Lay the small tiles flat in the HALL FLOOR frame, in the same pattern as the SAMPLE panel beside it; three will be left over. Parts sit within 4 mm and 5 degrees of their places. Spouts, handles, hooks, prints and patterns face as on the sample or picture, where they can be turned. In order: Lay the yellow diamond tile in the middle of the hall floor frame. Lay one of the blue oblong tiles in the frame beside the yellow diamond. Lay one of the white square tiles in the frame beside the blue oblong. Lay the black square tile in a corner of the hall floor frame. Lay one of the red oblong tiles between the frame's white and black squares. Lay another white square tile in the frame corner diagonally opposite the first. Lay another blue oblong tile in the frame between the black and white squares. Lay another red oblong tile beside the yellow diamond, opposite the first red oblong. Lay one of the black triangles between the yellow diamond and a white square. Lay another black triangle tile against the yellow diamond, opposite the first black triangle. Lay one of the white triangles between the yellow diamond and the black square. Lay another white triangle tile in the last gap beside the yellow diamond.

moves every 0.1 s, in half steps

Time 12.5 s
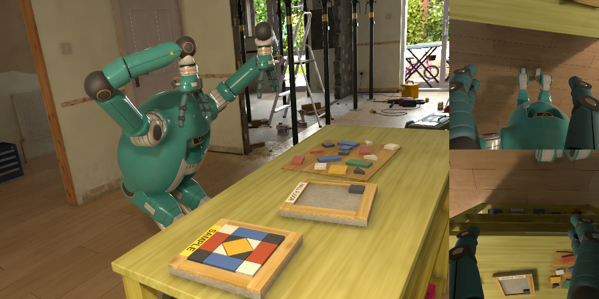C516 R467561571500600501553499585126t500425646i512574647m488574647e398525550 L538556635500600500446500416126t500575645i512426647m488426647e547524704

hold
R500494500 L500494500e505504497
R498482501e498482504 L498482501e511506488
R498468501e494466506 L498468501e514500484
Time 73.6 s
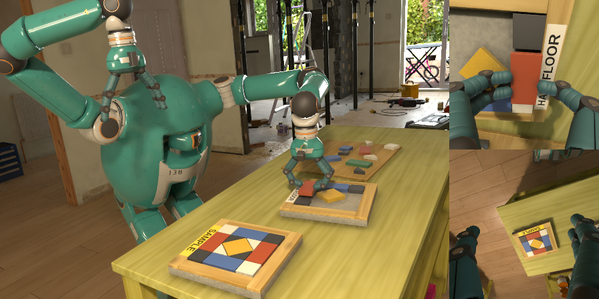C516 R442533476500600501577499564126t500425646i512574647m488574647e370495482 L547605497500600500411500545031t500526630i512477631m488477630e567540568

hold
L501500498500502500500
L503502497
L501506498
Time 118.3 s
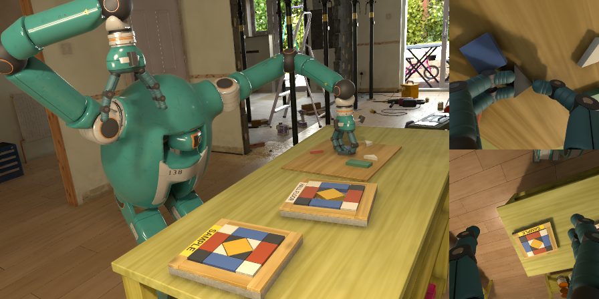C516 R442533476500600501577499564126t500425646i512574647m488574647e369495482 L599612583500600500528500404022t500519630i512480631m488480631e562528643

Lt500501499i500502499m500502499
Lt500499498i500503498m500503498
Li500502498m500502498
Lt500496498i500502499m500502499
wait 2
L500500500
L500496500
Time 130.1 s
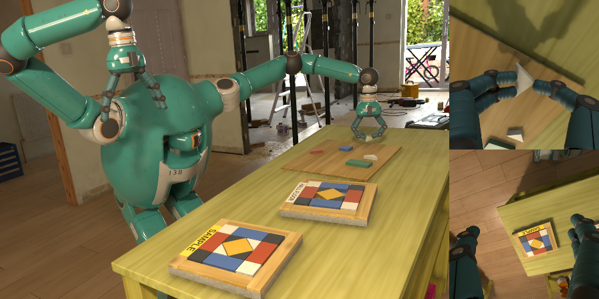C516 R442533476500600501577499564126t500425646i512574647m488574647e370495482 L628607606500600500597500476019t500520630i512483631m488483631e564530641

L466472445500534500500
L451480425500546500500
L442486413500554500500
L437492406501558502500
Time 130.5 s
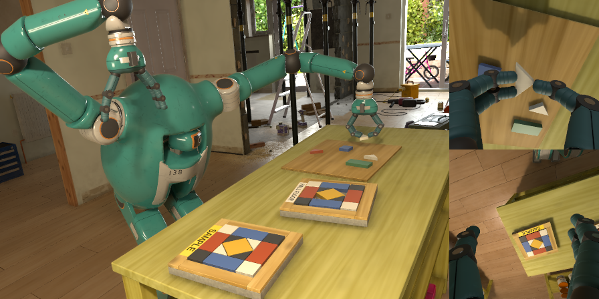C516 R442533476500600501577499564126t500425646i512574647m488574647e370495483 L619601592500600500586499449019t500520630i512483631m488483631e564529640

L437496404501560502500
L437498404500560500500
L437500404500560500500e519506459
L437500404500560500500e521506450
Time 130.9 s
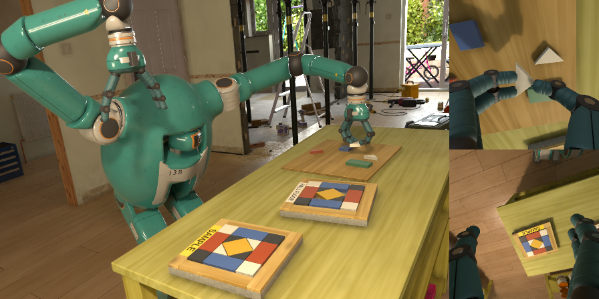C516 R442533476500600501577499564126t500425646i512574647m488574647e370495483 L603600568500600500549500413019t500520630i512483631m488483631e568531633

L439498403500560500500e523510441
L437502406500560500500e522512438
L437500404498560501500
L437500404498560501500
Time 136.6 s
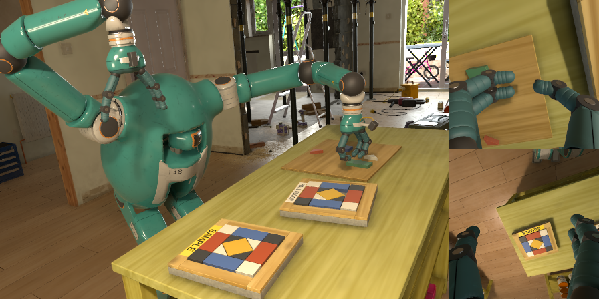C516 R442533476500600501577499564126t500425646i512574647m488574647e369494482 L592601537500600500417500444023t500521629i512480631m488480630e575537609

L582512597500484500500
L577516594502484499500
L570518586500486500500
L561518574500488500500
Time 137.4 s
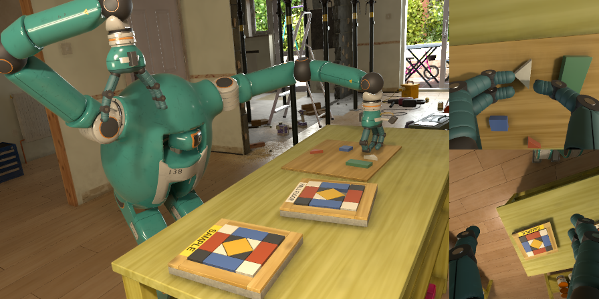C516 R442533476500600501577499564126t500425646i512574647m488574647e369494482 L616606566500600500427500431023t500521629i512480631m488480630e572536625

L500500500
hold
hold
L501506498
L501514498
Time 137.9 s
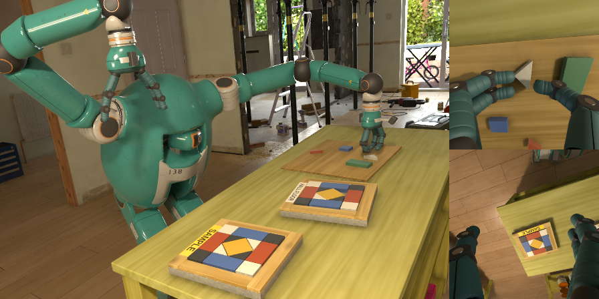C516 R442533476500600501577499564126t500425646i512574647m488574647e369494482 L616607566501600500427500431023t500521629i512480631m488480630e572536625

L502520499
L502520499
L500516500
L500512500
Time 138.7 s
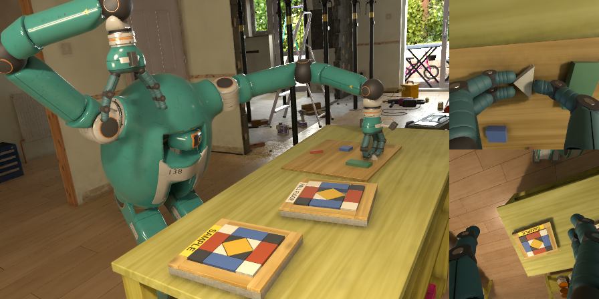C516 R442533476500600501577499564126t500425646i512574647m488574647e369494482 L616612566500600500427500431020t500519629i512482631m488482630e572538624

Lt500496500i500505500m500505500
Lt500497500i500505500m500505500
Lt500497500i500505500m500505500
Lt500497500i500505500m500505500
Lt500499498i500501498m500501499
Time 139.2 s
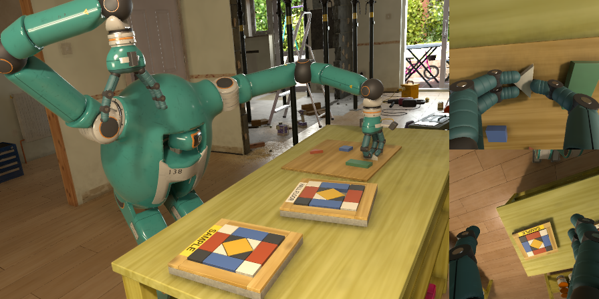C516 R442533476500600501577499564126t500425646i512574647m488574647e369494482 L616612566501600500427500431013t500517631i512487632m488487631e572538624

Lt500497497i500503497m500502498
Lt500494495i500505496m500504496
Lm500504497
Lt500493497i500506498m500505498
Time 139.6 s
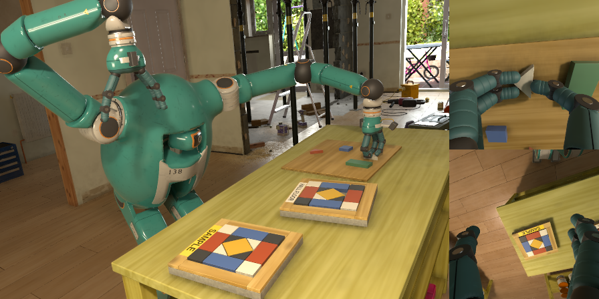C516 R442533476500600501577499564126t500425646i512574647m488574647e369494482 L617612566500600500427500431013t500517629i512487631m488486630e572538624

hold
hold
L500498500t500493496i500506497
L500496500
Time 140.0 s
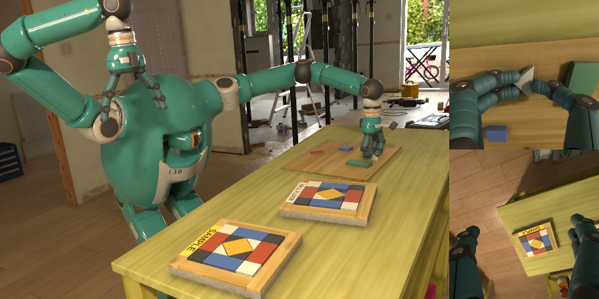C516 R442533476500600501577499564126t500425646i512574647m488574647e369494482 L616612566500600500427500431013t500517630i512487631m488486631e572538624

L500492500
L500488500
L500482500
L497476497
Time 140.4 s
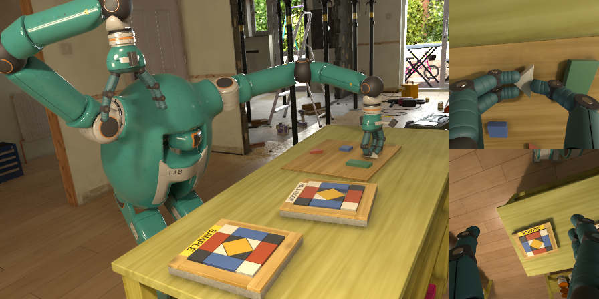C516 R442533476500600501577499564126t500425646i512574647m488574647e369494482 L616610566500600500427500431013t500517630i512487631m488486631e572537625

L489470484500502500500
L478468467500506500500e502486485
L462472440501510502500
L447478417501514502500
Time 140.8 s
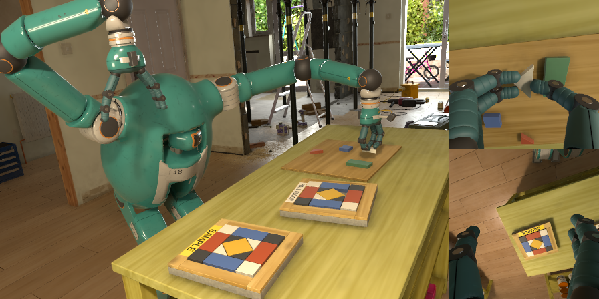C516 R442533476500600501577499564126t500425646i512574647m488574647e369494482 L612602558500600500424500434013t500517630i512487631m488486631e572535621

L438486401500518500500
L435492396500518500500
L432496395500518500500
L432498395500518500500
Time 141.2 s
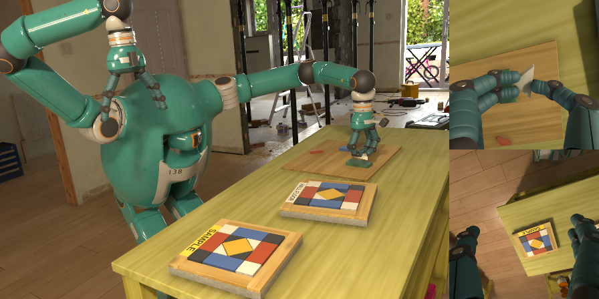C516 R442533476500600501577499564126t500425646i512574647m488574647e369494482 L599600539500600500417500444013t500517630i512487631m488486631e575538607

L432502393500518500500
L432506393500518500500e492508409
L432510395500518500500
L435512398498518501500
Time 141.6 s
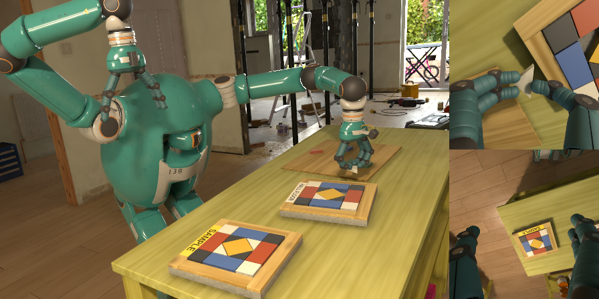C516 R442533476500600501577499564126t500425646i512574647m488574647e369494483 L584601515500600500410500456013t500517630i512487631m488486631e573540586

L441516409498516501500
L450514421499514498500
L465512443499510498500
L477508465498506501500
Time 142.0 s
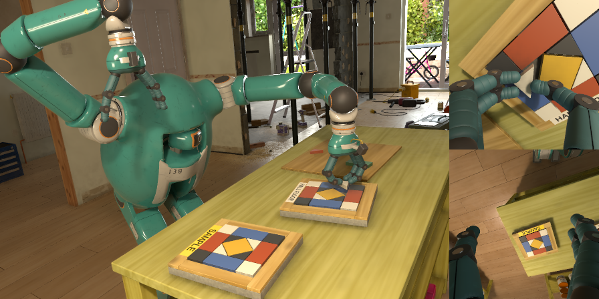C516 R442533476500600501577499564126t500425646i512574647m488574647e369494482 L571605495500600501405500468013t500517630i512487631m488486631e568544569

L489504484
hold
L502498499
hold
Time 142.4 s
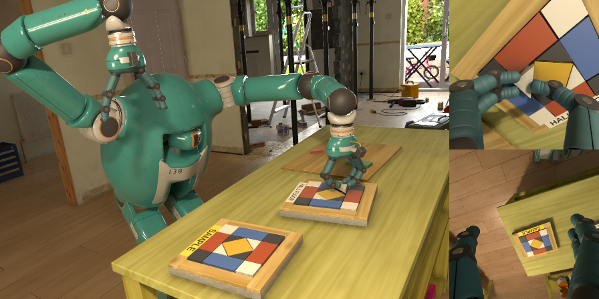C516 R442533476500600501577499564126t500425646i512574647m488574647e369494482 L569605492500600500405500469013t500517630i512487631m488486631e567544567

L500500500
L500502500500502500500
L500504500
L500506500
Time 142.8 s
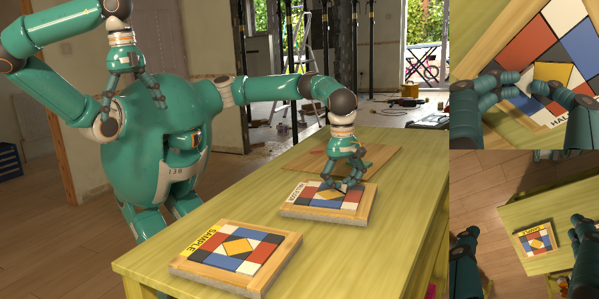C516 R442533476500600501577499564126t500425646i512574647m488574647e369494482 L569606492500600500405500469013t500517630i512487631m488486631e567544567

L500506500
L500508500
L500510500
L498510501
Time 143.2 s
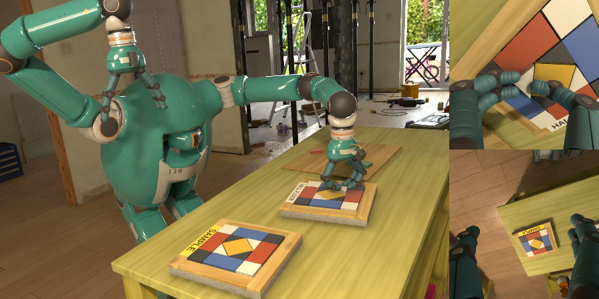C516 R442533476500600501577499564126t500425646i512574647m488574647e369494482 L569607492500600500405500469013t500517630i512487631m488486631e567545567

L498508501
L500506500
hold
L501502502
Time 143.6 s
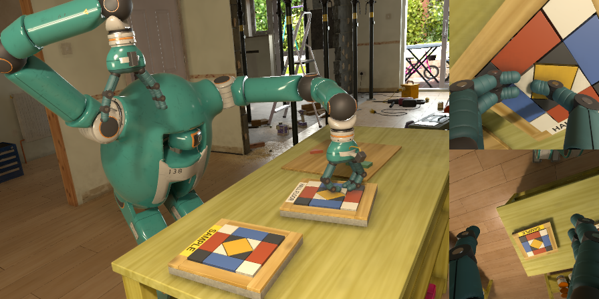C516 R442533476500600501577499564126t500425646i512574647m488574647e369494482 L569608492500600500405500469013t500517630i512487631m488487631e567546567

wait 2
L500500500t500495497i500505498m500504498
Lt500498499i500502499m500502499
Lt500501500i500499500m500499500
L500498500t500502500i500498500m500498500
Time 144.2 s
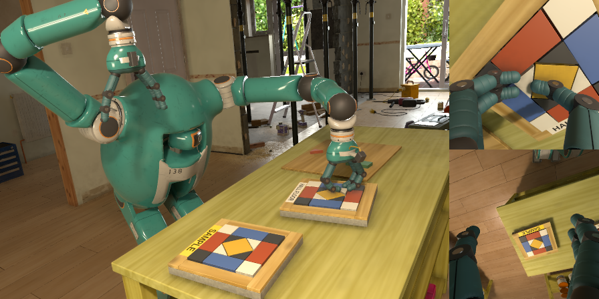C516 R442533476500600501577499564126t500425646i512574647m488574647e369494482 L569608493500600500405500469013t500517630i512487631m488486631e567546567

L500494500t500503500i500497500m500497500
L500488500t500502500i500496500m500497500
L500482500t500509501i500489500m500490500
L500476500t500516502i500482502m500482502
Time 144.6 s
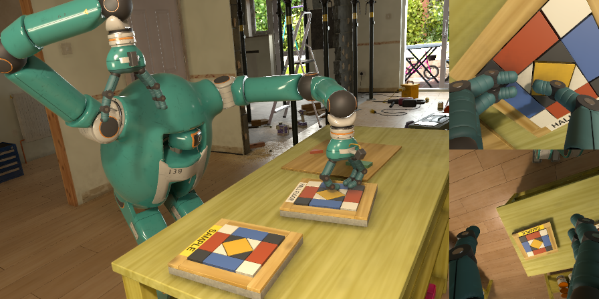C516 R442533476500600501577499564126t500425646i512574647m488574647e369494482 L569606493500600500405500469022t500521630i512482631m488482631e567545567

L498460499t500517508i500476513m500476513
L497444497t500520515i500481514m500481514
L493430496t500514512
L487420491i500494505m500494505
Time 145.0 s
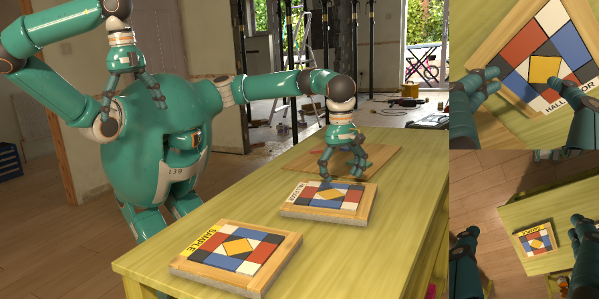C516 R442533476500600501577499564126t500425646i512574647m488574647e369494482 L569597492500600500405500469066t500542642i512459644m488459644e567539567

L480416487i500497502m500497502
L474418482
L474428482
L477444484
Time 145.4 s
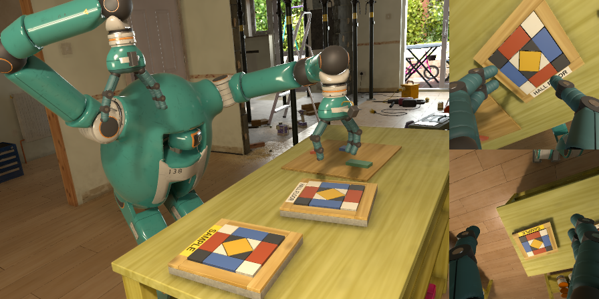C516 R442533476500600501577499564126t500425646i512574647m488574647e369494482 L563577488500600500405500469075t500546645i512455647m488455646e563531562

L482462488
L488478493
L495490497
hold
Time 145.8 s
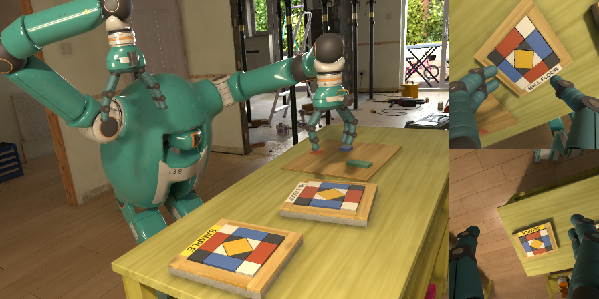C516 R442533476500600501577499564126t500425646i512574647m488574647e369494482 L561571487500600500405500469074t500546645i512455647m488455646e561528560

L500500500
hold
hold
hold
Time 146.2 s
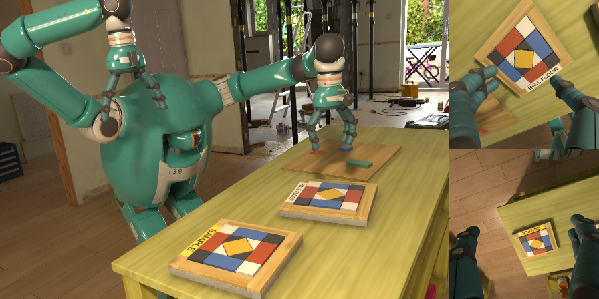C516 R442533476500600501577499564126t500425646i512574647m488574647e369494482 L561571487500600500405500469074t500546645i512455647m488455646e561528560

hold
hold
hold
hold
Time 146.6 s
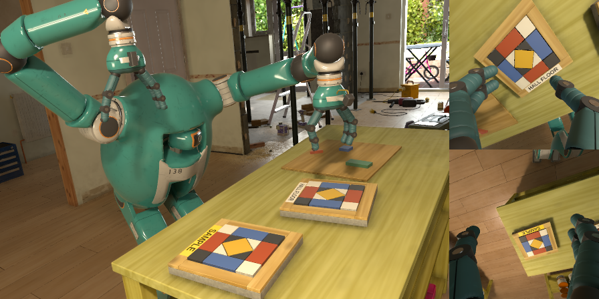C516 R442533476500600501577499564126t500425646i512574647m488574647e369494482 L561571487500600500405500469074t500546645i512455647m488455646e561528560

done
